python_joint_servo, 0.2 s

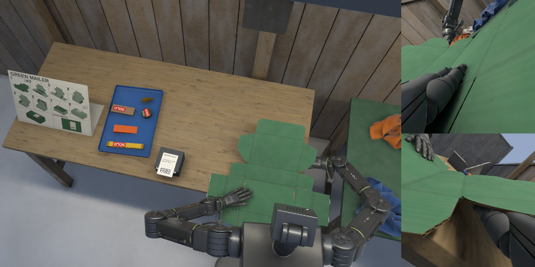R joints 54 45 -82 66 -36 45 80, 574 -182 801, 10 34 -93, 23 91 36, 24, tips 44 88 62, 22 121 81, 4 129 86, -15 122 82, -33 103 72. L joints 25 61 -80 110 3 0 37, 380 128 757, 17 -32 -93, -46 81 -36, 27, tips 47 -87 63, 23 -122 79, 4 -132 82, -15 -123 79, -34 -103 71. Torso joints 755. Base. Camera -121 225 2594, 43 6 -90, 8 -100 -2
right.servo_j([0.949, 0.790, -1.434, 1.146, -0.621, 0.784, 1.396])
right.gripper.move(0.024)
right.move_thumb(0.044, 0.088, 0.062)
right.move_index(0.022, 0.121, 0.081)
right.move_middle(0.004, 0.129, 0.086)
right.move_ring(-0.015, 0.122, 0.082)
right.move_little(-0.033, 0.103, 0.072)
left.servo_j([0.442, 1.065, -1.390, 1.917, 0.050, -0.004, 0.639])
left.gripper.move(0.027)
left.move_thumb(0.047, -0.087, 0.063)
left.move_index(0.023, -0.122, 0.079)
left.move_middle(0.004, -0.132, 0.082)
left.move_ring(-0.015, -0.123, 0.079)
left.move_little(-0.034, -0.103, 0.071)
torso.move(0.755)
base.move(0.000, 0.000, 0.000)

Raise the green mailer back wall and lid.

right.servo_j([1.098, 0.815, -1.597, 1.221, -0.707, 0.934, 1.684])
right.move_thumb(0.047, 0.088, 0.061)
right.move_ring(-0.015, 0.122, 0.081)
left.servo_j([0.443, 1.049, -1.411, 1.905, 0.067, -0.054, 0.655])
left.gripper.move(0.013)
left.move_thumb(0.048, -0.086, 0.065)
left.move_index(0.024, -0.113, 0.088)
left.move_middle(0.004, -0.118, 0.096)
left.move_ring(-0.017, -0.116, 0.087)
left.move_little(-0.033, -0.100, 0.074)
torso.move(0.754)
